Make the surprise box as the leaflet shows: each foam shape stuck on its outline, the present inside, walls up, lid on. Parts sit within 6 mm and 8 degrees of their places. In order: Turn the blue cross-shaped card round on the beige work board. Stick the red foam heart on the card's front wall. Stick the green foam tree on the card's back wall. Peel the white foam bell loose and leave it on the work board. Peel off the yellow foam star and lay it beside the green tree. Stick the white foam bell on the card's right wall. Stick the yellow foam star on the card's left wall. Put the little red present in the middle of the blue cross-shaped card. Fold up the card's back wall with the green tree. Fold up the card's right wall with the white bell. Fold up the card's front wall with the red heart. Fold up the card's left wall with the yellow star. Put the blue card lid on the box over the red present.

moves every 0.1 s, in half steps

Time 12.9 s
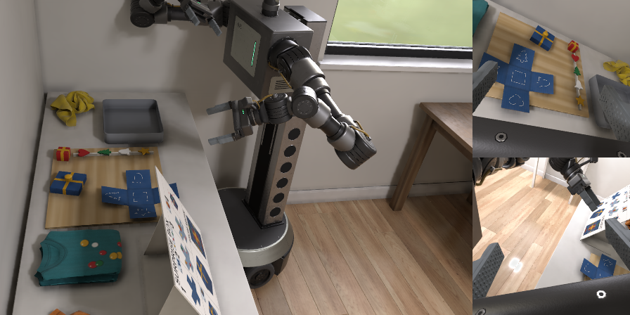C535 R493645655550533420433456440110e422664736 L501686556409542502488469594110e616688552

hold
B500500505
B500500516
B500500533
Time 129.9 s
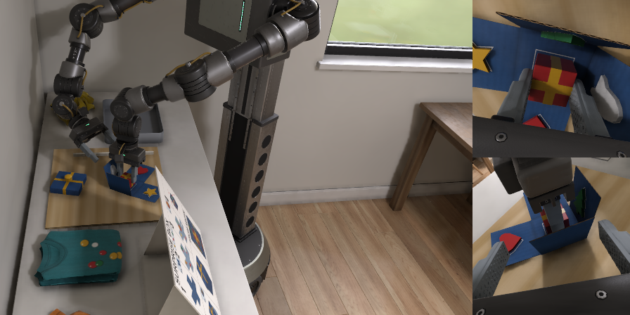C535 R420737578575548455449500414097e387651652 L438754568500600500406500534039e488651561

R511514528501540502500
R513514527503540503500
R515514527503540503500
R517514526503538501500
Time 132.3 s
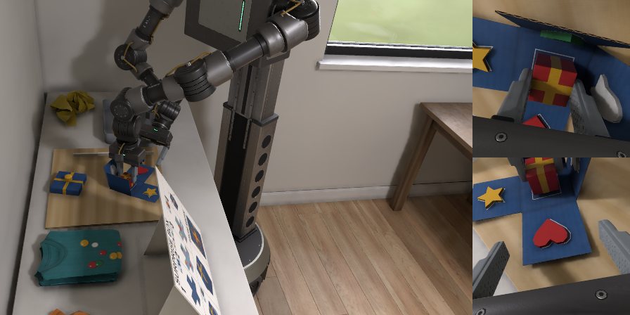C535 R447752595471557423406500535097e420692683 L438754568500600500406500534039e488651561

R498514494 L500500500
R496530489
R497530490 L500502500
R499520496
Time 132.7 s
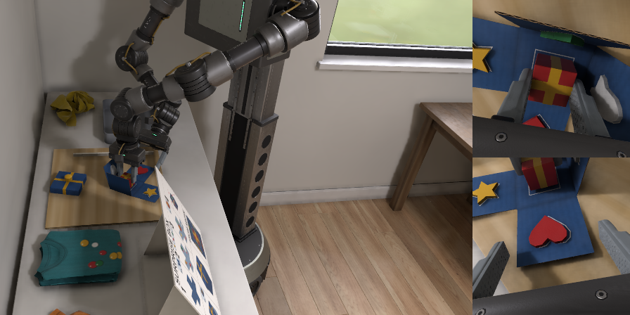C535 R447757593471557423406500535097e421693682 L438754568500600500406500534039e488651561

R502512499 L500504500
R502508499 L500504500
hold
R500500500500500500482 L500502500
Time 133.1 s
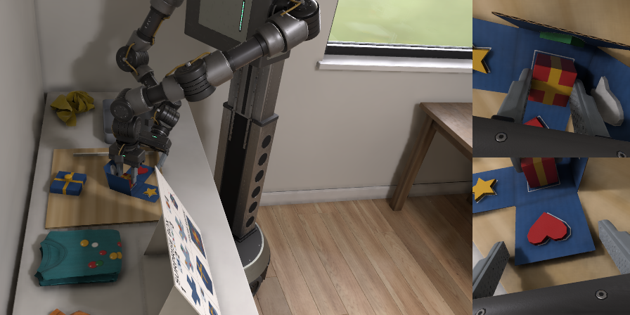C535 R447758593471557423406500535097e422693682 L438755568500600500406500534039e488652562

L500506500
R500498500 L500510500
R499488498
R498476494496500501500
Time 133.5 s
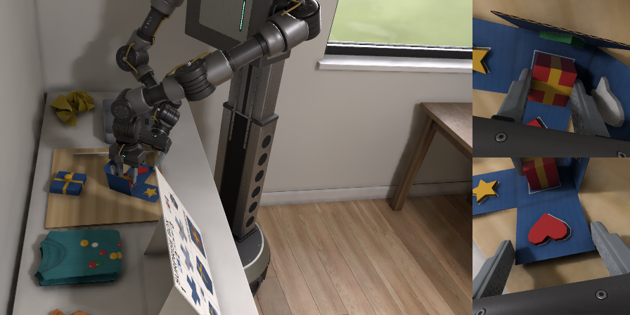C535 R447757593471557423406500535082e421693682 L438755568500600500406500534039e487652563

R494464489494500502500
R493456483492500502500
R490454476490500501500e486492488
R488458470490500501500
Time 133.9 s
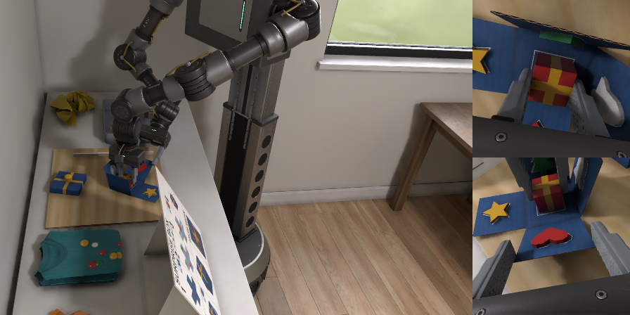C535 R446748590471552420406500534082e419692681 L438755568500600500406500534039e487652563

R486462464490500501500
R485468461490500503500
R484474457490500503500
R483480453491500505500
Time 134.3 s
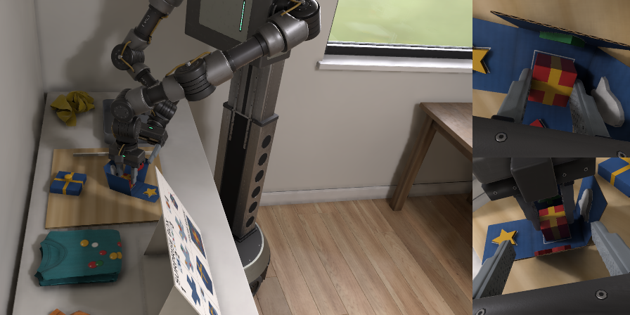C535 R443742582469546417406501535082e418691677 L438755568500600500406500534039e487652563

R482488449493498504500
R482494449493498504490
R484502457494498502500
R489506466494498502500
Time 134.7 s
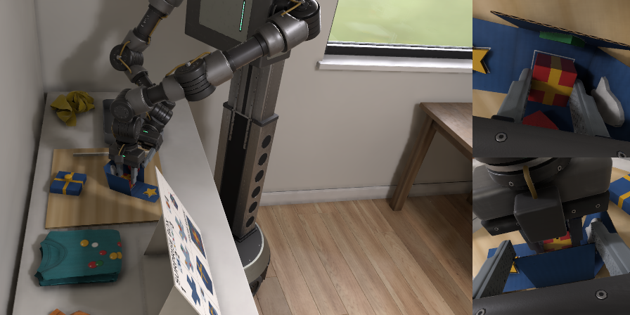C535 R439740573469541414406500534082e418690672 L438755568500600500406500534039e487652563

R494512483
R499516496
R501518502
R502520506
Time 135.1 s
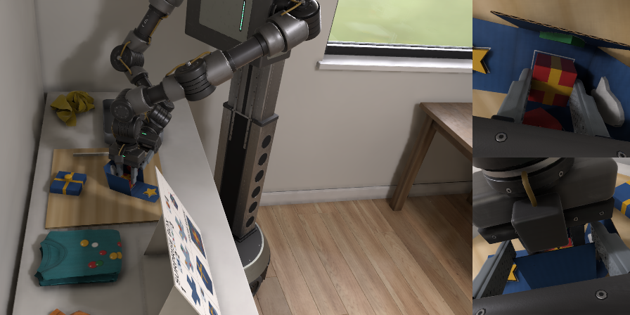C535 R439740571469539413406500534082e418690671 L438755568500600500406500534039e487652563

R502522506
hold
hold
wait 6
R502510506
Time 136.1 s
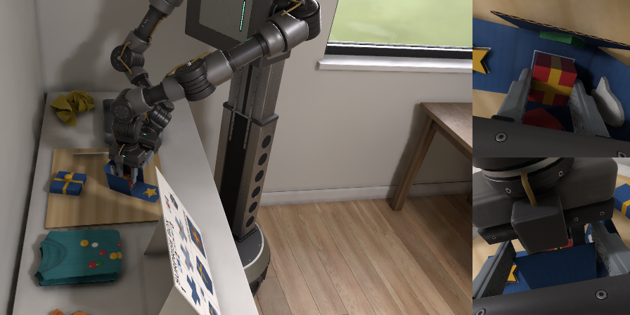C535 R439740571468538413406500534081e418690671 L438755568500600500406500534039e487652563

R502502506506500498508e491494497
R501500504e491494497
R501500504504500499500
R507498515504500499500
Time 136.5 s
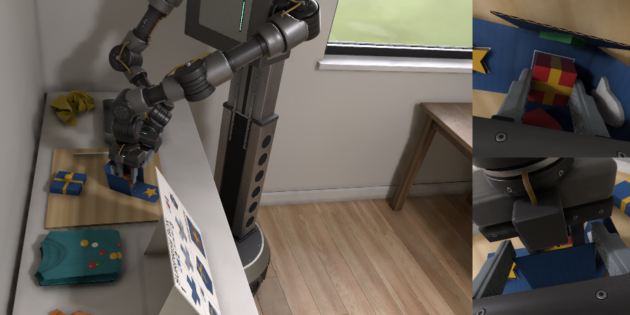C535 R439740572469541414406500534082e417690670 L438755568500600500406500534039e487652563

R511498528506500498500
R514500536508500498500
R513502534508500498500
R510502524506500498500
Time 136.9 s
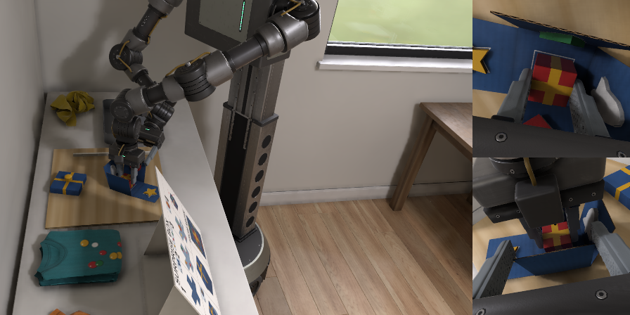C535 R441740578469545416406500534082e417690674 L438755568500600500406500534039e487652563

R505502515
R502498508 L500500500
R501496504500498500500 L500494500
R497498503502490499500 L500492500
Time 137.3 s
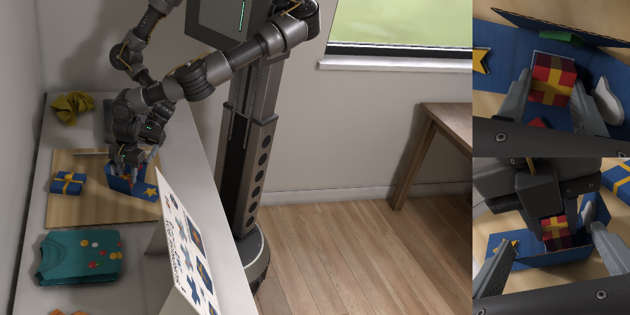C535 R442740580470546417406500534082e417690675 L437755568500600500406500534039e488651562

R491502505500480500500
R487500504500470500500
R484500503500464500500 L500500500
R482502502500460500500
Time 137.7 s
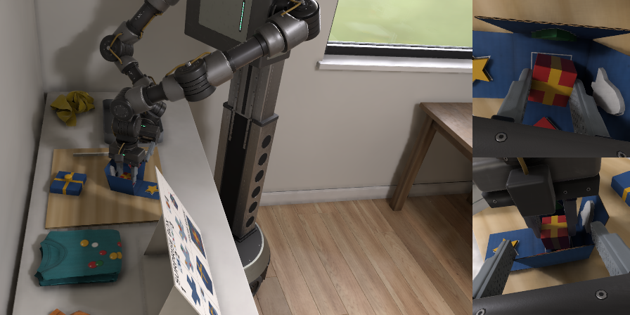C535 R440740580485546413401499516082e405682678 L437754568500600500406500534039e488651562

R484504501499460498500
R483502499502460499500
R483502499502460499500
R480500498502460499500e453444484
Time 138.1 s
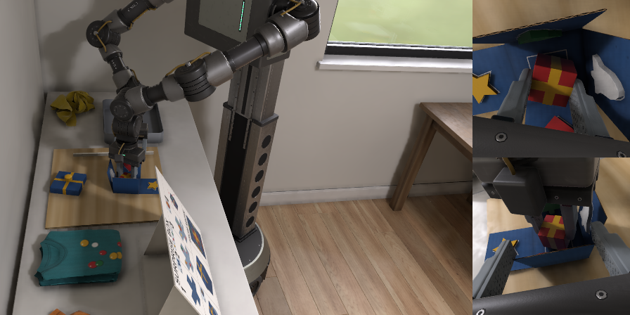C535 R436740580510547412401500488082e394671678 L438754568500600500406500534039e488651562

R482500497500460500500e461448477
R484500495500460500500
R484502495500460500500
R485500492500460500500
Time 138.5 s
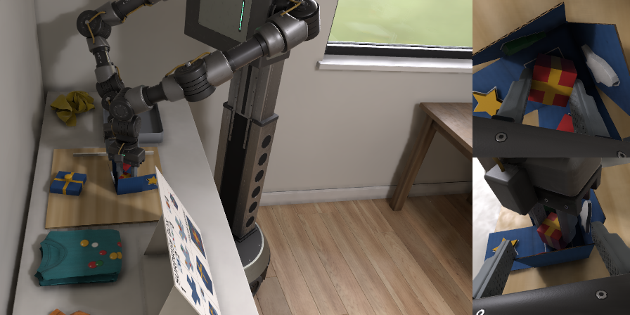C535 R433741580535546418408500461082e387662673 L437754568500600500406500534039e488651561

R487498492500460500500
R486500490500462500500
R486500490501462502500
R487500487501460502500
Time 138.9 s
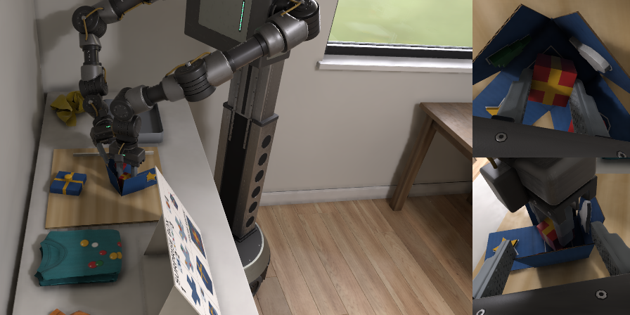C535 R430741578555546431422500437082e386657665 L437754568500600500406500534039e488651562

R487498487500460500500
R489500487500460500500
R491500486500460500500
R493500485500460500500
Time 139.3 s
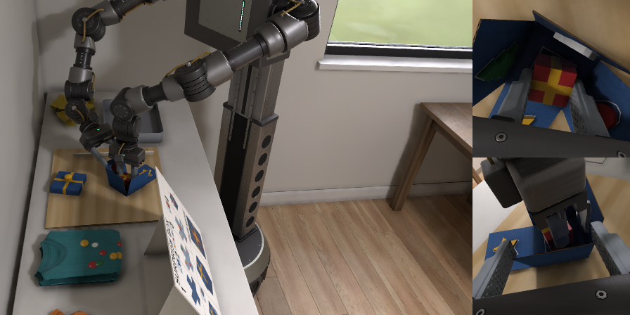C535 R427740576571547447440500420082e389655652 L438754568500600500406500534039e488651561

R493500485500462500500
R496500487500468500500
R496500489501474502510
R498500494501484502508
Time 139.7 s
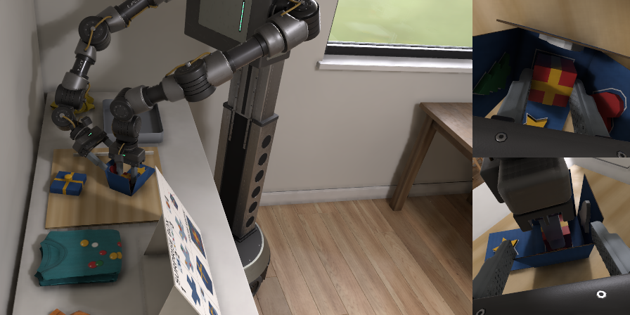C535 R426740572582547468464500407083e398657640 L438754568500600500406500534039e488651562

R499500498500494500500
hold
hold
hold
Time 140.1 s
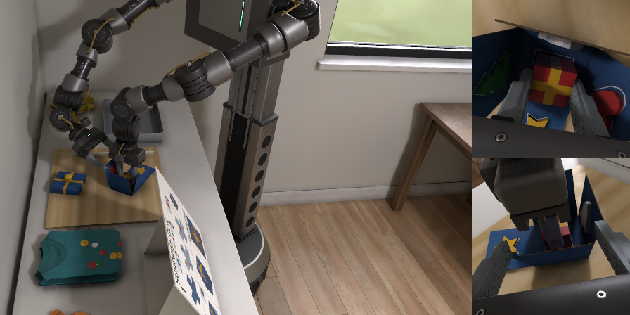C535 R426740572583547470466500406090e399658638 L437754568500600500406500534039e488651562

hold
R502500499
hold
hold
hold
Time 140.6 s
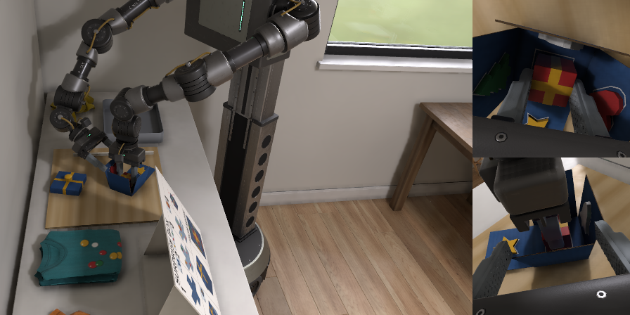C535 R426740572583547470466500406090e399658638 L438754568500600500406500534039e488651562

R491488505
R480478509
R468474510
R466478513500502500507
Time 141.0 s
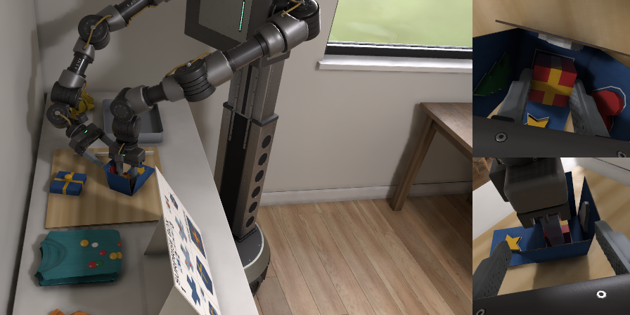C535 R422737573583547470466500406090e396655640 L438754568500600500406500534039e488651562

R476488516500510500500
R493502517501518502500
R503510522501528502500
R507512527501536502500
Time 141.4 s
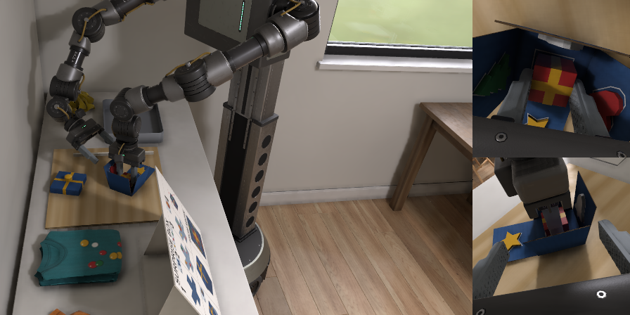C535 R420737577579548461455500411097e389652648 L438754568500600500406500534039e488651562

R508512531503540501500
R511512528503540501500
R513514527503540503500
R517514526501540504500
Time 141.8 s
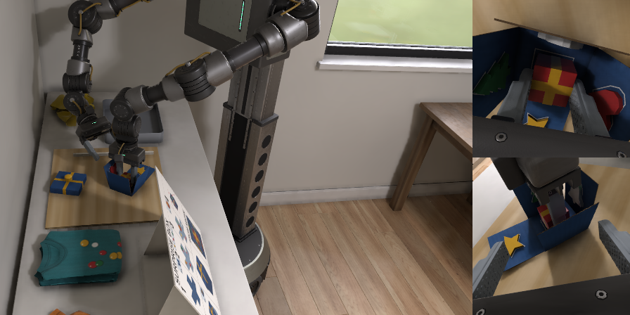C535 R422740583564550441432501427097e383651663 L437754568500600500406500534039e488651562

R517512526501538502500
R519516527503538501500
R521514525503540501500
R524514524503540501500
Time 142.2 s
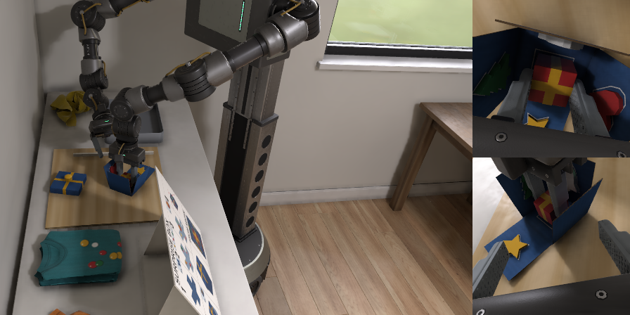C535 R426742588544551427414500448097e383656676 L438754568500600500406500534039e488651562

R526514521503540501500
R529516518503540501500
R531516517503540501500e528544522
R532514515503538501500
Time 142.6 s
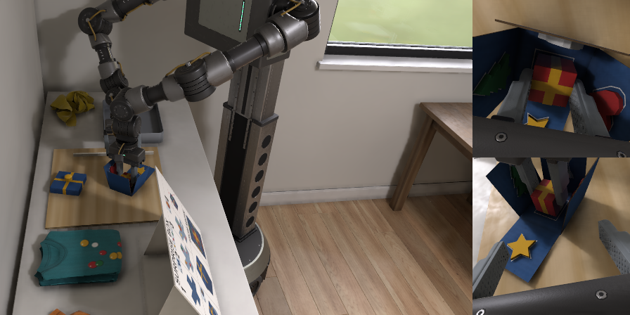C535 R431745592522553418403500474097e387664683 L438754568500600500406500534039e488651562

R534514514503540501500
R535514512503540501500
R538514509503540501500
R537514505502538499500
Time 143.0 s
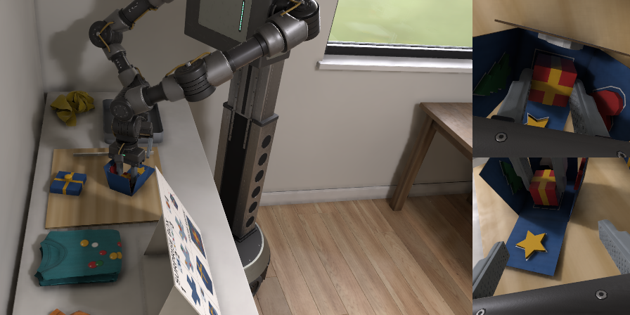C535 R437748594501555416400500498097e397676685 L438754568500600500406500534039e488651562

R539516504502540499500
R536514501502540499500
R534512500503534501500
R527510498503526501500
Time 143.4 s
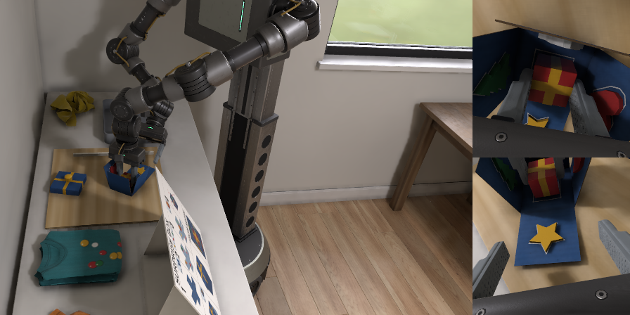C535 R445751595477557421404500528097e414689684 L438754568500600500406500534039e488651562

R516506499
R504502499500506500500
hold
hold
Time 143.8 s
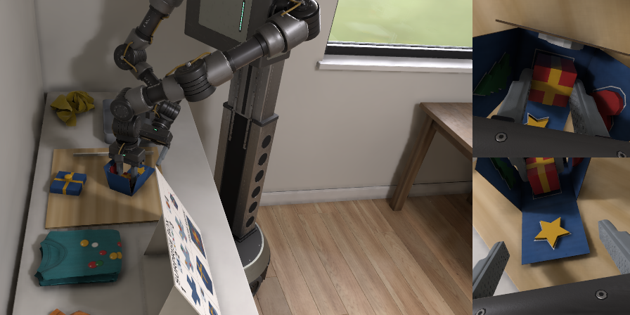C535 R447752595472557423406500534097e419692683 L438754568500600500406500534039e488651562

hold
R500514494500502500500 L500500500500502500500
R500530487500504500500 L500502500500504500500
R501532489e513506483
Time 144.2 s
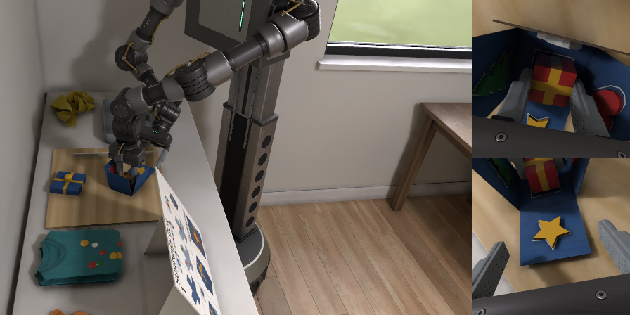C535 R447755594471557423407500536097e421693682 L437754568500600500406500535039e488651562

R501522496
R499512498 L500502500
R500508500 L500504500
hold
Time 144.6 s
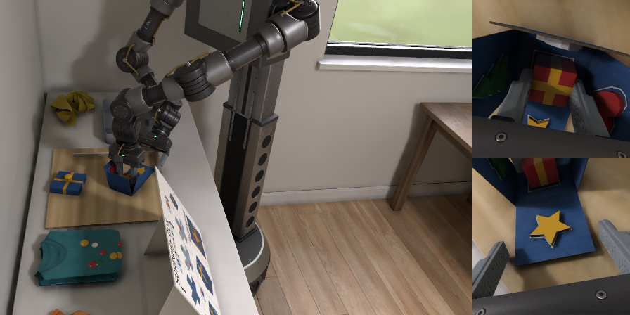C535 R447758593471557423407500536097e422693681 L437755568500600500406500535039e487652562

R501500502500500500482 L501502502
L501506502
R500498500 L502510499
R499490498498500501500 L502510499
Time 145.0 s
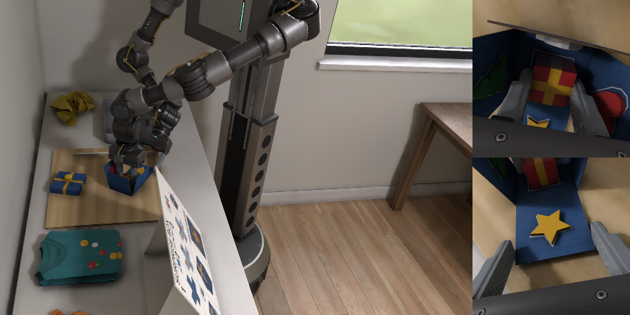C535 R447758593470557423407500536082e422693681 L437755568500600500406500535039e487652563

R499480496496500501500
R498468492494500502500
R496460487494500502500
R494458481492500502500
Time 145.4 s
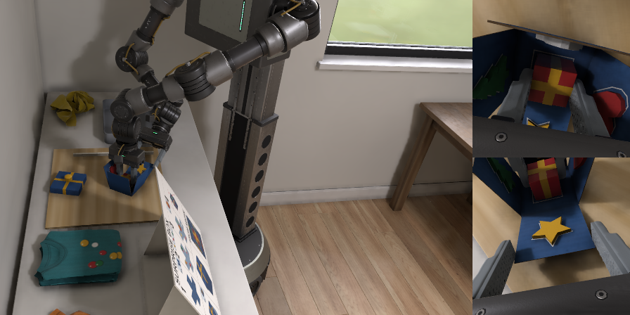C535 R447752592470555422407499536082e421693681 L437755568500600500407500536039e487652563

R491462478492500501500
R489466472492502501500 L502510499500500500500
R488468468492500502500
R486472463491500505500
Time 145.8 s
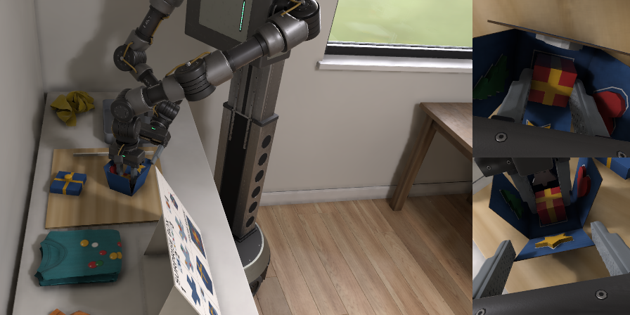C535 R445745587469550419407500536082e419692679 L437755568500600500407500536039e487652563

R485476461492500502500
R485482459492500502500
R484488457492500502500e495492470
R484494457492500502500
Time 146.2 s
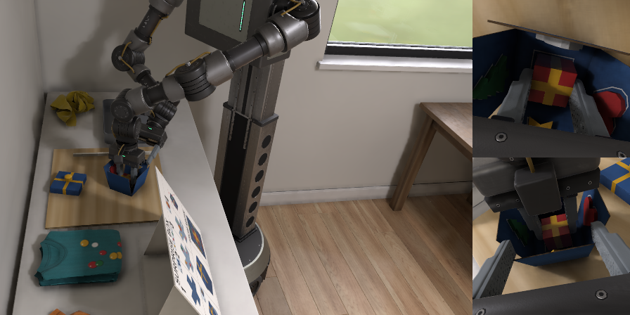C535 R442741580468545417407500536082e418691674 L437755568500600500407500536039e487652563

R484500457494500502490
R486504463497498503500
R488508470497498503500
R494512483
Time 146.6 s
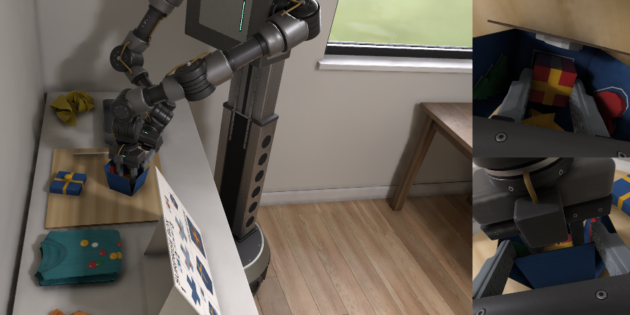C535 R439740572467541415407500536082e418690669 L437755568500600500407500536039e487652563

R498514494
R501518502
R502520506
hold
